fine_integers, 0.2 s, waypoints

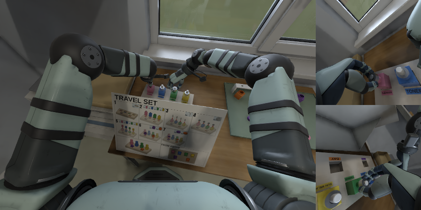R 574 -94 863, 2 0 -100, -24 97 0, 18, tips 13 23 104, 21 53 106, 5 53 105, -9 36 47. L 611 44 866, 2 -6 -100, -97 -24 0, 18, tips 13 -23 104, 20 -54 105, 6 -53 105, -8 -36 46. Base. Head 0 57. Camera 125 -1 1398, 54 0 -84, 0 -100 0
57414,-9376,86278,-3723,30947,23,1780,1298,2272,10423,2079,5300,10565,521,5324,10516,-902,3590,4658,61106,4401,86624,24472,-19094,774,1785,1299,-2300,10448,2010,-5411,10532,586,-5278,10501,-819,-3641,4647,0,0,0,-1,10002

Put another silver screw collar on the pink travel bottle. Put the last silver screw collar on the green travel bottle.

57445,-9328,85496,-3455,30987,31,315,1389,3354,10129,1979,4790,10427,505,4794,10315,-905,3593,4650,61211,4337,85752,24301,-19304,751,286,1477,-3388,10173,1884,-4671,10321,582,-5023,10398,-818,-3644,4640,-1,-18,0,-9,10000
